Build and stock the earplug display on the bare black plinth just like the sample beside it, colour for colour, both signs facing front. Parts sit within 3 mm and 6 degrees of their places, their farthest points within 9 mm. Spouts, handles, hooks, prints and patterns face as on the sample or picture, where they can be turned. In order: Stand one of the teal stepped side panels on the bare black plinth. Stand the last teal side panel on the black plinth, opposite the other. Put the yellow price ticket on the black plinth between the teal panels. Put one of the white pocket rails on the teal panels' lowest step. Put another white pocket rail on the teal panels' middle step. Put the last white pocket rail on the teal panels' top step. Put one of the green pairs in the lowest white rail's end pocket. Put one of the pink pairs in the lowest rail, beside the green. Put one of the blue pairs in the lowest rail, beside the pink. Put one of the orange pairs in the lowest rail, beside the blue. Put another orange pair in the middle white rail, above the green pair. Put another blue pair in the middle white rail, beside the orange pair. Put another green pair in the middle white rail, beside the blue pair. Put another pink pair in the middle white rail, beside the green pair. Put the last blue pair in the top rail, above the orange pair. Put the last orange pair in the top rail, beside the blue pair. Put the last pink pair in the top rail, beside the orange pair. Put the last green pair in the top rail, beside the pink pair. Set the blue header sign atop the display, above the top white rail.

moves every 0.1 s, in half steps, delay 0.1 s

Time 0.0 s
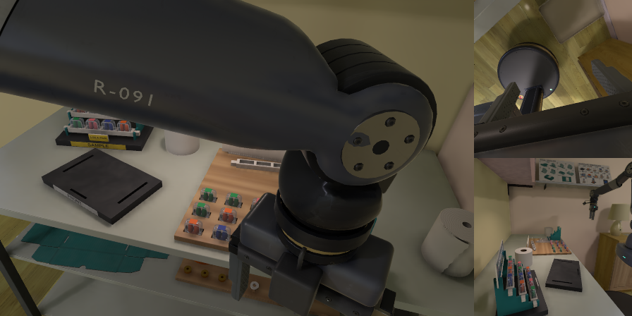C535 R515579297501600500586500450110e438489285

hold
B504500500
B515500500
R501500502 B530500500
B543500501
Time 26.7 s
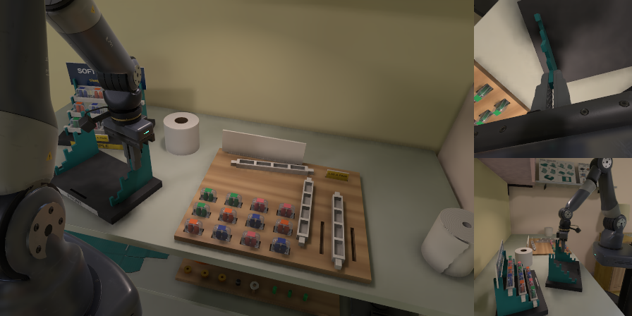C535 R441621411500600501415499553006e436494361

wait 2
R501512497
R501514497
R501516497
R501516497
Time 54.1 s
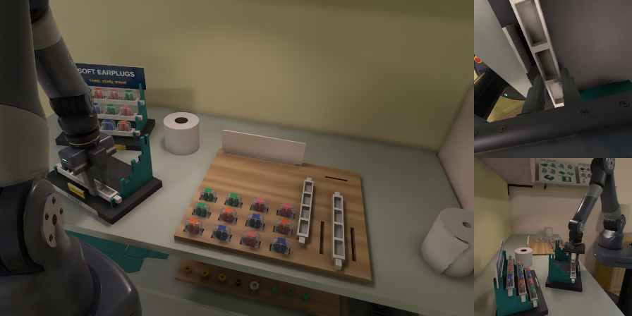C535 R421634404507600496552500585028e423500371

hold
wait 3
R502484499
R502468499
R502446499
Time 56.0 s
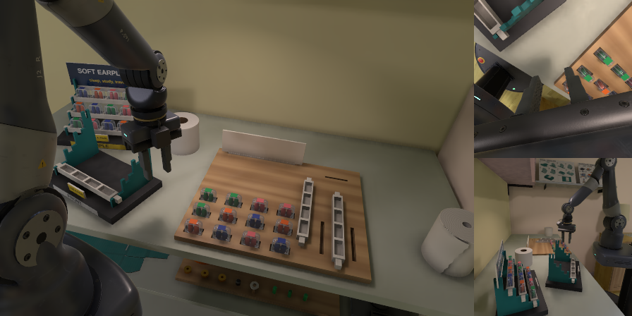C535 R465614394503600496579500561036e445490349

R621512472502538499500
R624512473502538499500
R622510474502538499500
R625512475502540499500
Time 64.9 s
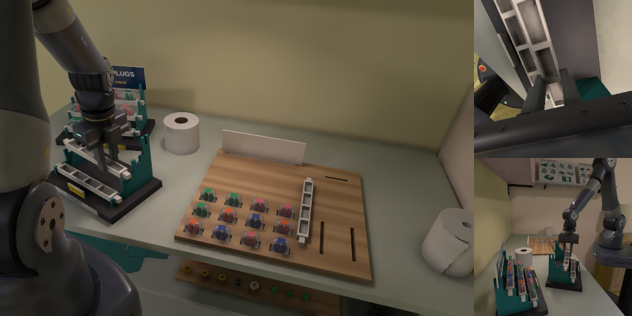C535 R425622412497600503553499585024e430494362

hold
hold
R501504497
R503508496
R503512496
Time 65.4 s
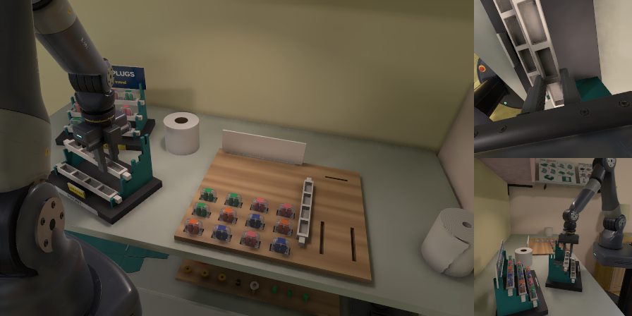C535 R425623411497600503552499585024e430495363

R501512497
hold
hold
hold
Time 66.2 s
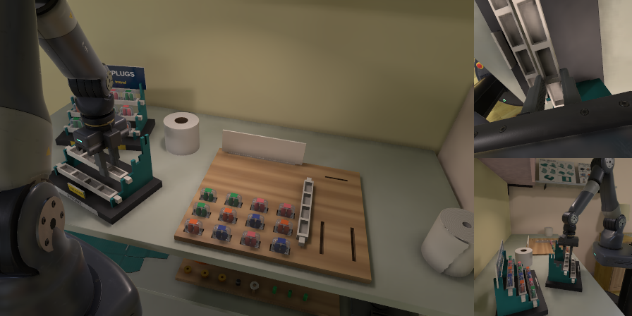C535 R425626412500600500552500585024e429497366

hold
R500500500500500500505
hold
hold
hold
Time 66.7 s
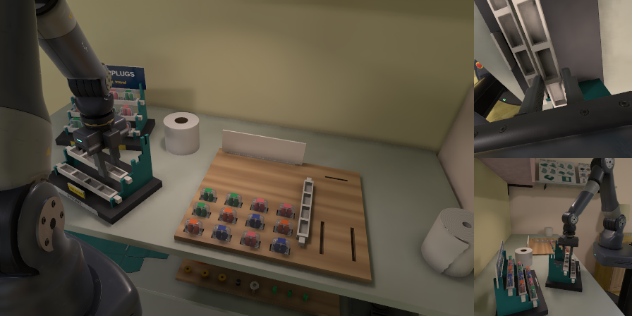C535 R425626412500600500552500585029e429497366

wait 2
R501484497
R502464499
R500440500
R502422499
R510416497500502500500
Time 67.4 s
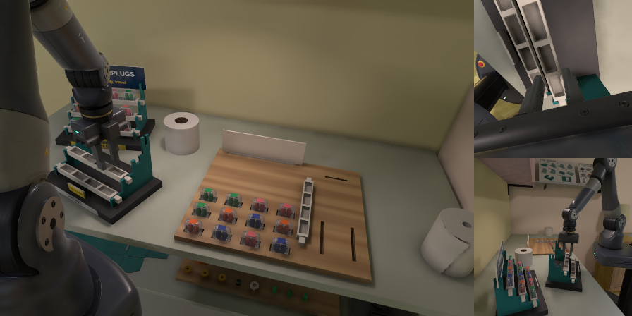C535 R425616412500600500552500585029e429492357

R524424494500504500497
R553454485500510500500
R583488476500516500500
R605510471500524500497
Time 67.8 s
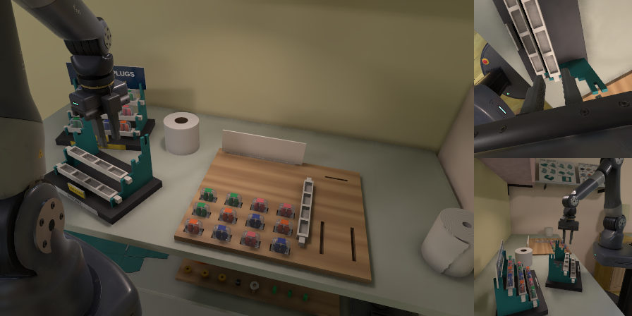C535 R434603409500600501557499582026e433488347

R620518470500532500500
R624520468500538500497
R627522466499542498500
R626522465499544498497
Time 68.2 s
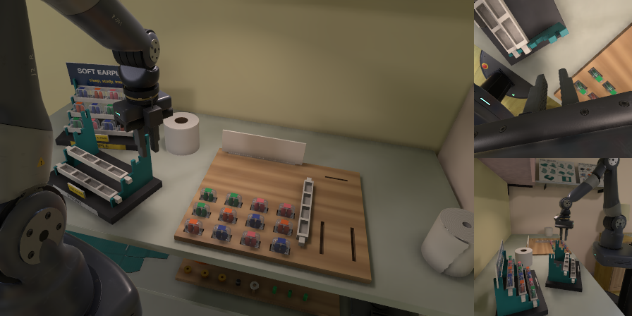C535 R460607403499600501576500565020e442489348

R625520467501546497500
R627522466501546497497
R625522467499546498500
R629522465499548498497
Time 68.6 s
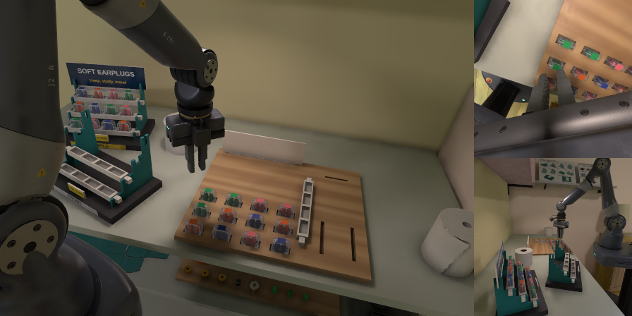C535 R487612396500600501593500536014e455492350

R627522466499548498500
R627522466501546497500
R625522467501540497500
R625522467500536500500
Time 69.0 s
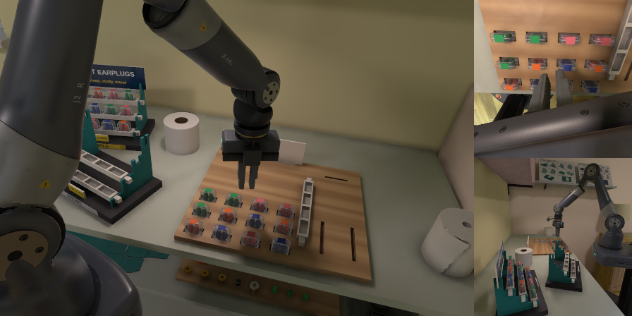C535 R515616389500600501600500502011e471499351

R622524469500534500500
R608532472501528497500
R584538478501518497500
R552542486499510498500
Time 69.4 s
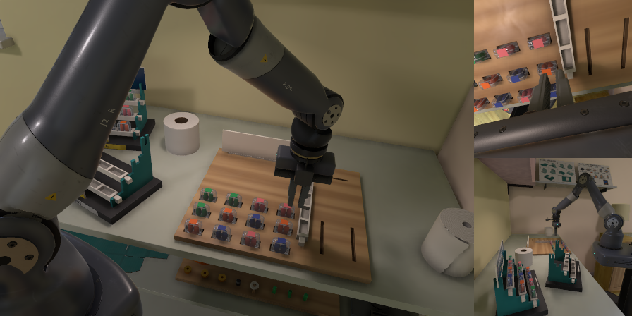C535 R540622382500600501598500479011e487509351

R522540495
R506524499
hold
hold
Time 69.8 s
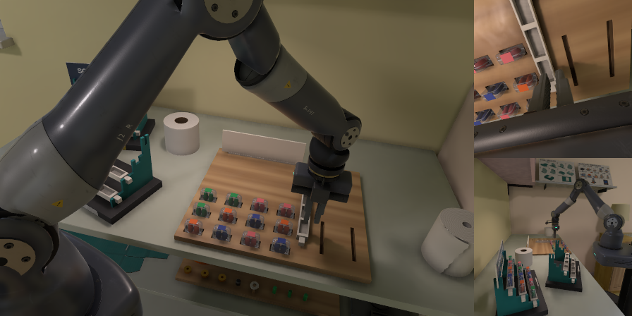C535 R545629381500600501597500476011e491513352

hold
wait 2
R497498499
hold
hold
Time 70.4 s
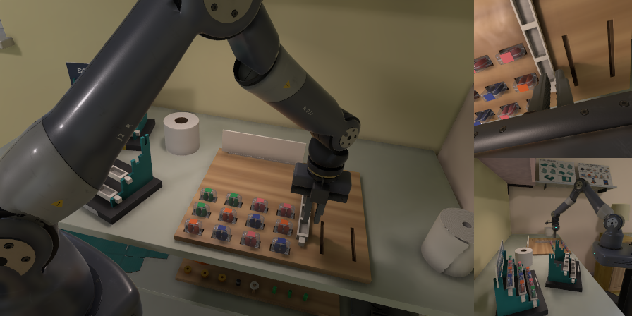C535 R544629381501600501597499476011e490513352

hold
R497512499
R497526499
R497534499
R499532498
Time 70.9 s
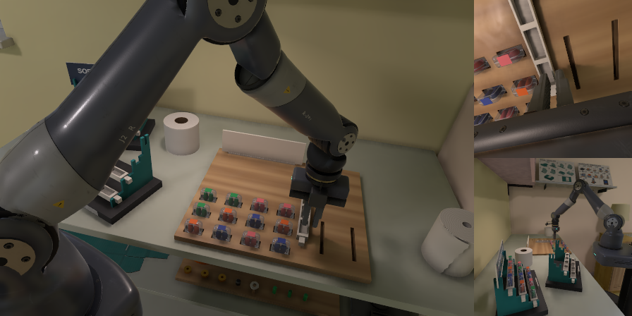C535 R544634381501600501597500476011e492516353

R499524498
R499514498
hold
hold
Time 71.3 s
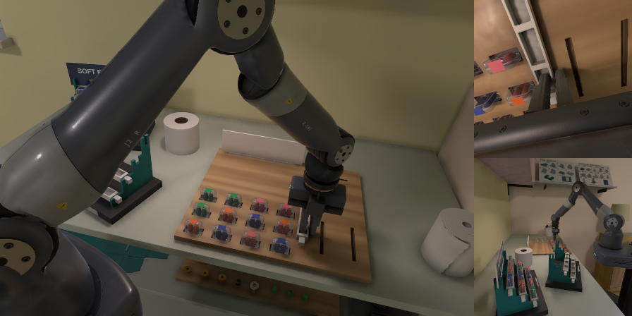C535 R544638381501600501597500476011e494518354

R500498500502500499497
hold
R499498498500500500497
hold
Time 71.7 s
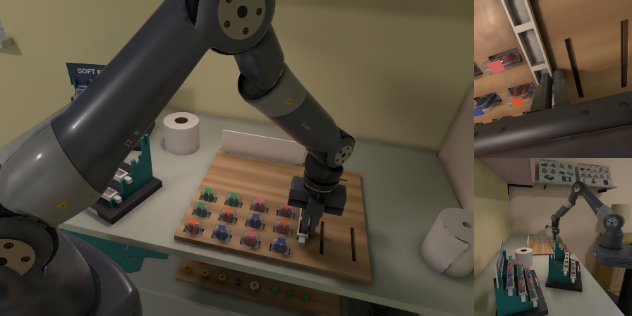C535 R544638381501600501597499476003e494518353

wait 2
R500484500
R499466498
R499442498
R496422500
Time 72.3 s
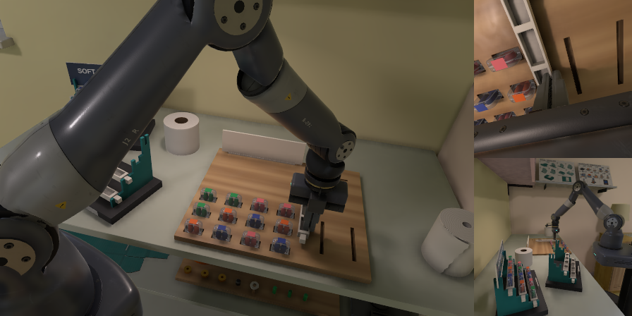C535 R544633381501600501597500476002e491514352

R479416507500496500500
R456424515500492500500
R422442528500482500500
R395458537502472499500
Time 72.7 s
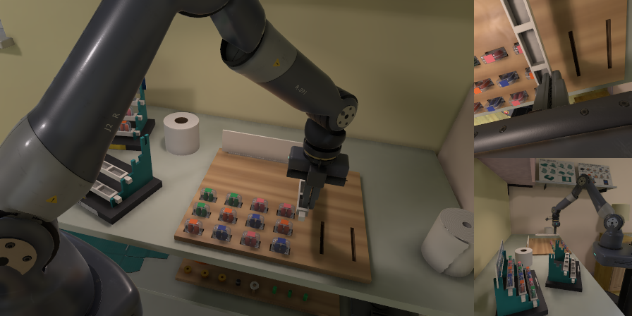C535 R538616384501600501598499481002e479503350

R384466541503464501500
R381466541501460502500
R381468541501456502500
R379468541503454501500
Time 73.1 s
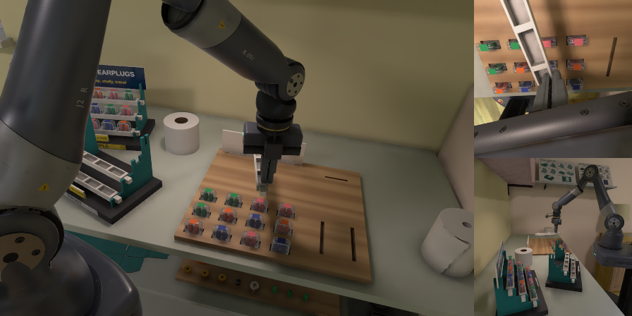C535 R512609393501600502600499509002e462494349

R378466542503452501500
R378466542501450502500
R380468543501450502500
R382468542502450504500
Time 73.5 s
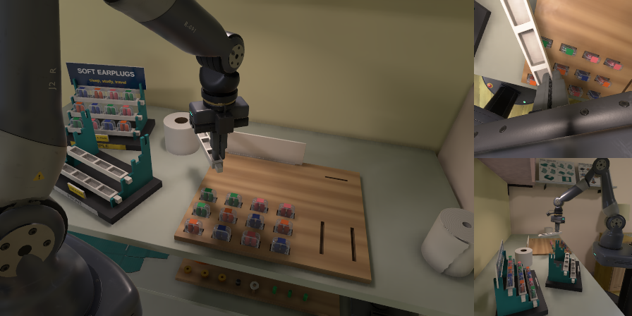C535 R485602402500600503590499544002e448489346

R378470542502452504500
R378476542501454502500
R378480542501458502500
R380484543502464504500
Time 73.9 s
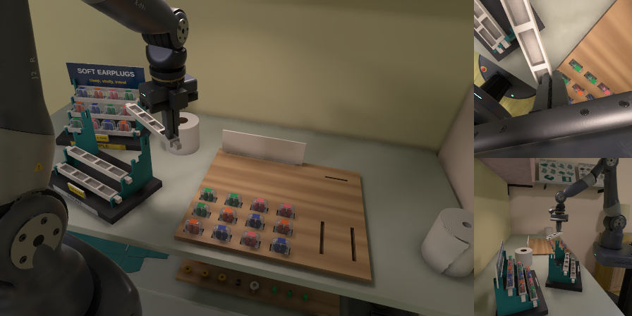C535 R458596411498600503568499573002e438488345

R400496537502472504500
R418514530501480502500
R450546517501490502500
R477572508
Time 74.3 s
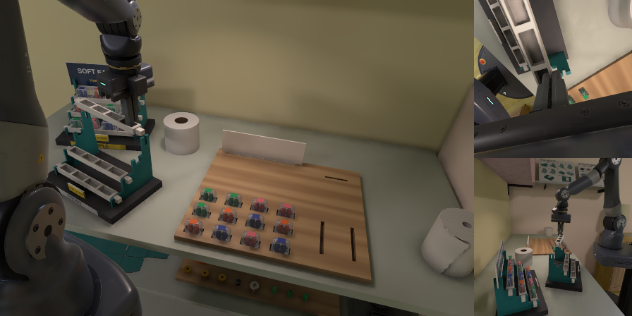C535 R438597418497600503553499585002e434489351

R495568503
R500550500501500502500
R502526499
hold
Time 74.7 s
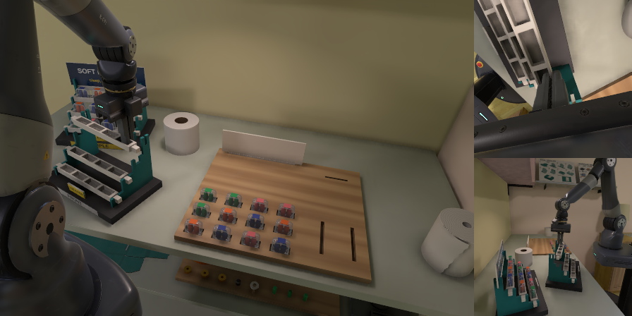C535 R436610419497600503553500585002e434493358

hold
R501498497
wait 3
R504498498
hold
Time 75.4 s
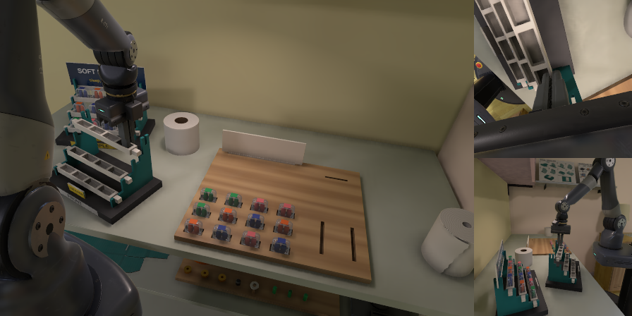C535 R437611419496600503553499585002e435492358

hold
hold
R499500498
R497502499
R497504499
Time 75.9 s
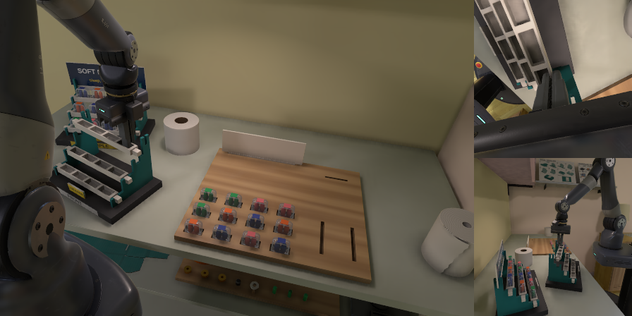C535 R437611419496600503553499585002e434493358

R499504498
R501506497
R502508499
R502510499
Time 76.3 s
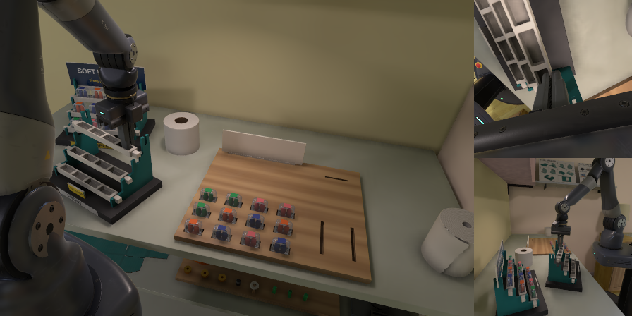C535 R436613419496600503553499585002e435493360

R500510500
hold
R501500497
hold
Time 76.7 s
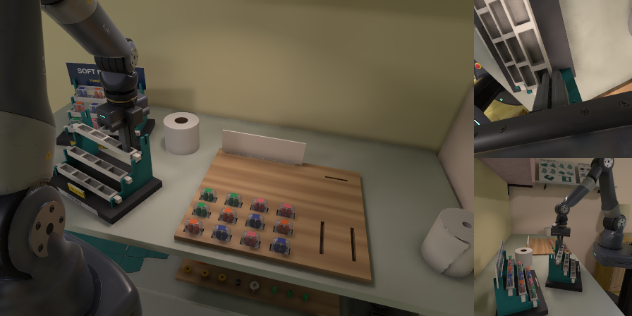C535 R436614419496600503553499585002e435494361

hold
R502500499
R504500498
R504504498
R502508499
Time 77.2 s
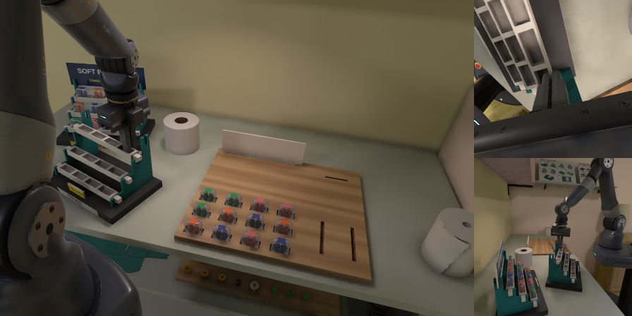C535 R437615419496600503553499585002e435494361

R502506499
hold
hold
R499498498
hold
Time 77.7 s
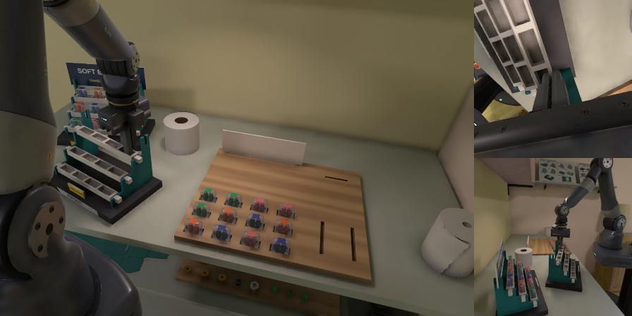C535 R437616419496600503553499585002e435494362

hold
R502502499499500498500
R502504499497500495500
R500506500
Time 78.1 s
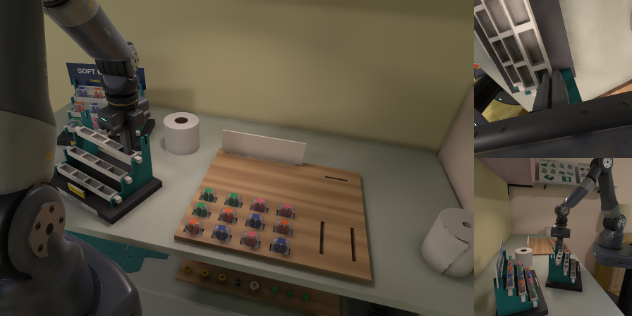C535 R437616419498600502553499585002e434495363

R497504499
R499502498
hold
hold
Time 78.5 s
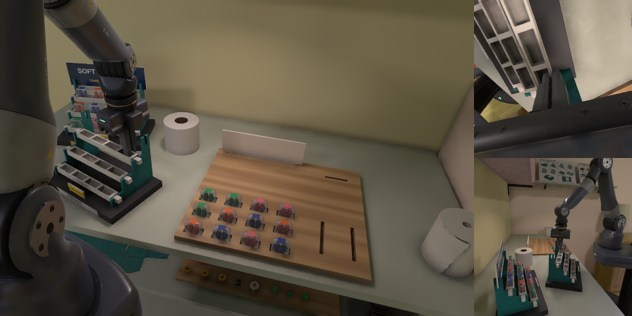C535 R437617419499600502553499585002e434495363

hold
R502500499500500500508
hold
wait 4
R501484497
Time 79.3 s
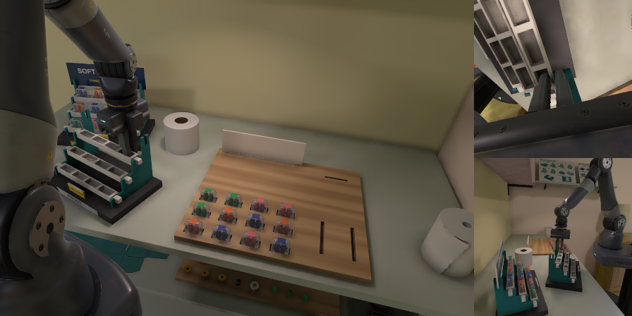C535 R437617419499600501553499585010e434495363

R502468499
R502444499
R502426499
R502414499
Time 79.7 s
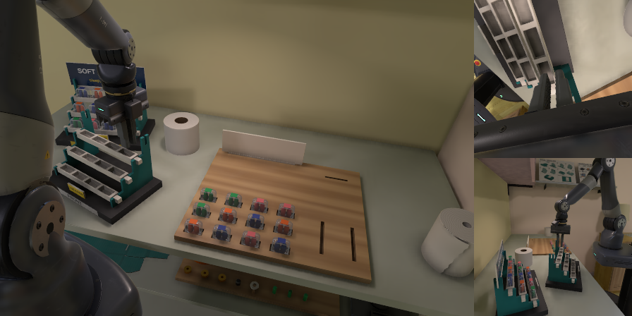C535 R437606419499600502553499585010e434491356

R508414498
R524442494500498500500
R543484486500494500518
R565520481500488500500
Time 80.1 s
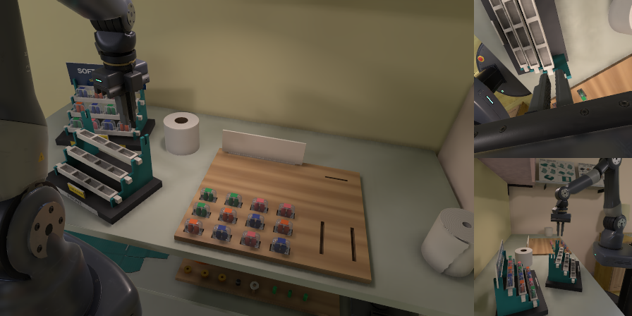C535 R442594418499600502551499586010e435488348

R585548477499484498500
R597560473499480498500
R604564470499476498500
R606566469499476498500
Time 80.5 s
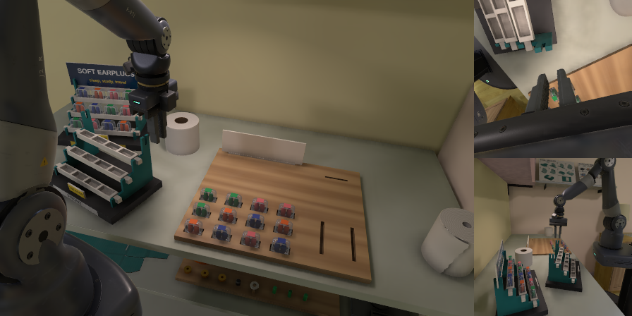C535 R462606412499600501537499593025e443491353

R602566471501478497500
R592566474501482497500
R581566477499486498500
R552554486500492500500
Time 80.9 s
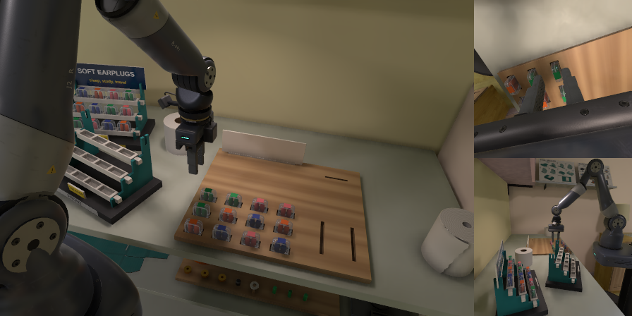C535 R483621407500600501524499597028e456497361

R523540492
R509522495
R504506498501500497500
R499498498
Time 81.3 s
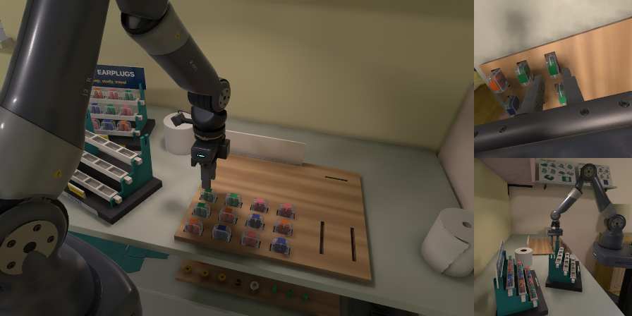C535 R486627406500600501523499597028e460500364

hold
R500500500
R500512500
R499522498
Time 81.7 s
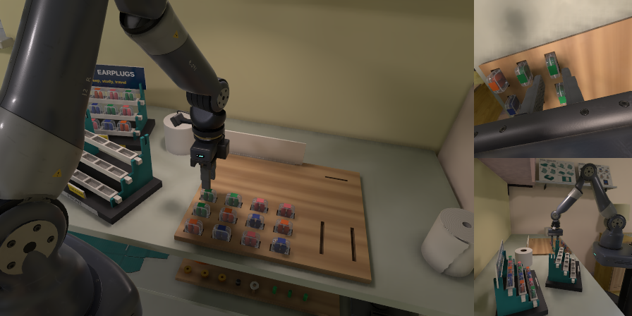C535 R486628406501600501523499597028e460501364

R499530498
R499532498
R500528500
R499524498501500502497
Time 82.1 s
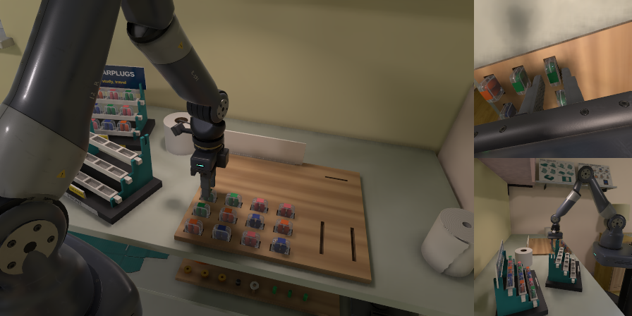C535 R486634406501600501523499597028e462504368

R499516498
R499508498500500500497
hold
R502500499500500500497
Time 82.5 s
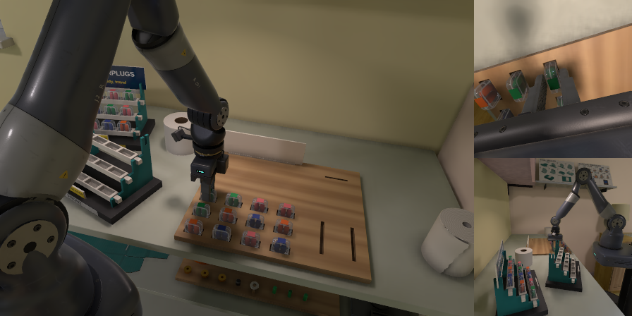C535 R486637406500600501523499597022e463506370

hold
R499498498500500500497
R499498498
R499498498500500500497
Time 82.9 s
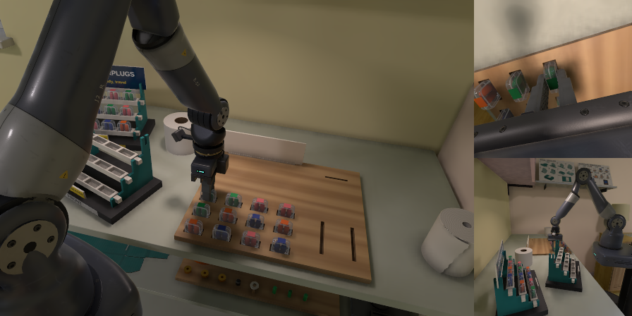C535 R486637406500600501523499597016e463506370

hold
R500496500
R500484500
R500468500
R496446497
